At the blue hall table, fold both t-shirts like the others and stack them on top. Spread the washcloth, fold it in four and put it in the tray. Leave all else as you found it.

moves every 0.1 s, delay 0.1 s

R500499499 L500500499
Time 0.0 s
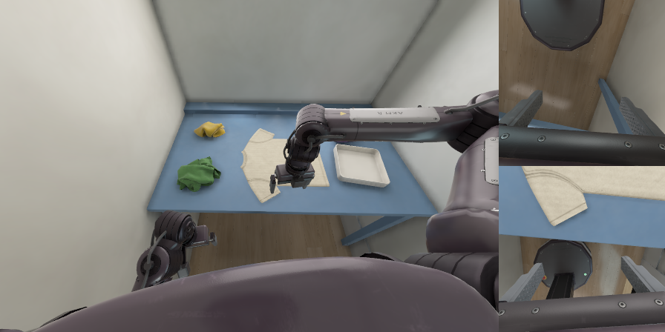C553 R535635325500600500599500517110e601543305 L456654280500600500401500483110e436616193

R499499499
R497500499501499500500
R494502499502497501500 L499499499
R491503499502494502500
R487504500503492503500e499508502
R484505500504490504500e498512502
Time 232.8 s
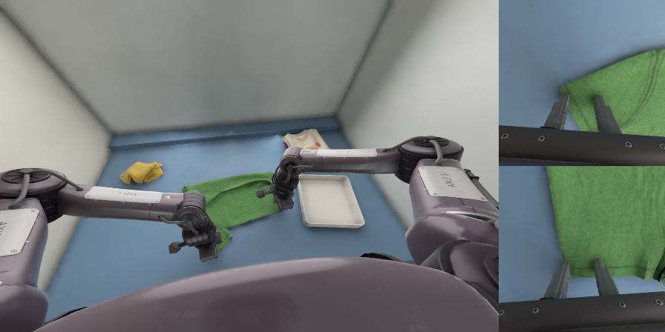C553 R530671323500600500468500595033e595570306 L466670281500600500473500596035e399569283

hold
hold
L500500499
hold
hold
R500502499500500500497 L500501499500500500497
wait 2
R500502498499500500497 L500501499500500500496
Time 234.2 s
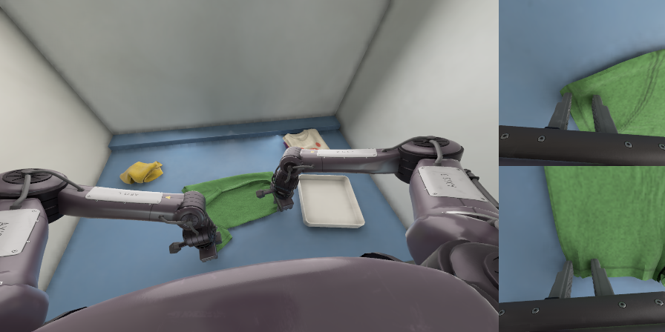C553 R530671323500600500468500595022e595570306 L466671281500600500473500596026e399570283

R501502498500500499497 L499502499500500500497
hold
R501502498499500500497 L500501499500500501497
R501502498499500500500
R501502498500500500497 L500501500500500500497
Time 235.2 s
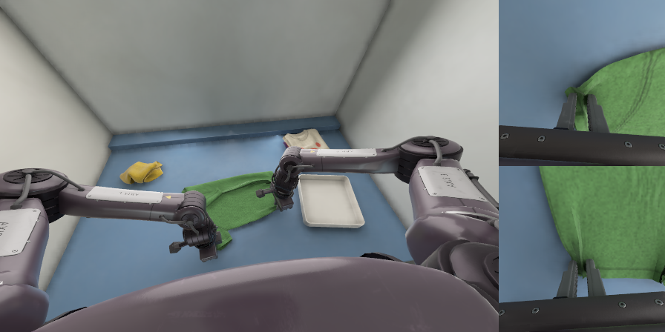C553 R530671323500600500469500595009e595570306 L466671281500600499473500596012e399570283

R501502498499500500497 L500501499500500500497
hold
L500501500501500500497
hold
L499502499500500500497
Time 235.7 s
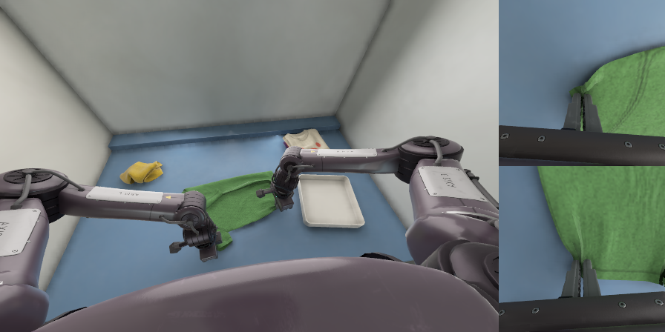C553 R530671323500600499469501595004e595570306 L466671281500600500473500596003e399570283

R500502498500500499496
L500501499
hold
R501502498500500500508
L499502499500500500508
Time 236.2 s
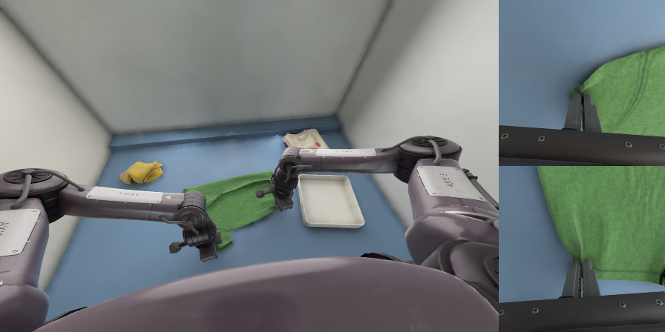C553 R530671323501600500469500595003e594570306 L466671281500600500473500596002e399570283

hold
L499501499
R500503498
R500503498499500500508
hold
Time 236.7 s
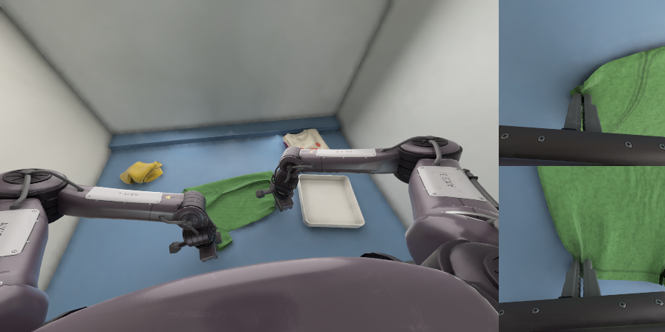C553 R530671323500600500468500595004e594570306 L466671281500600500473500596002e399570283

R501502498 L500502499
hold
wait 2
R500499499498501499506 L499490501498499500506
R500495499496501499500 L498478504496499499500
R500493501495501499500 L497473508496499499500
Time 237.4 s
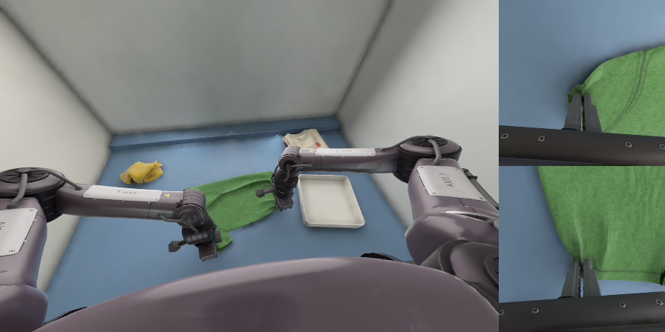C554 R530670323501600497469503595004e594570306 L466667282500600498473502596002e399569283

R499492501496500500500 L496475510496499500500
R499492501496500500500 L495477513496499500500
R499492502495500499500 L495479516495500499500e497483501
R498493503496500499500 L495481519496500499500e499479503
R499494503496500499500e490493507 L494483521496499500500e501477506
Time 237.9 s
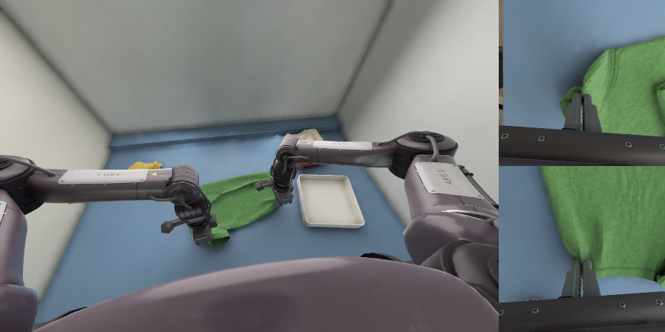C554 R530666324502599489470511595003e592568308 L463655289502599490472511595002e395560282

R499495503496500499500e490491508 L493485521496499500500e503481504
R498495503496500499500e489493508 L493487522496500499500e505482504
R498496503496500499500e489495507 L493489523497500499500e506481506
R499496503496500499500e490494506 L492490524497500500500e507486506
R499497504496500500500e490493506 L492493524497499500500e507493506
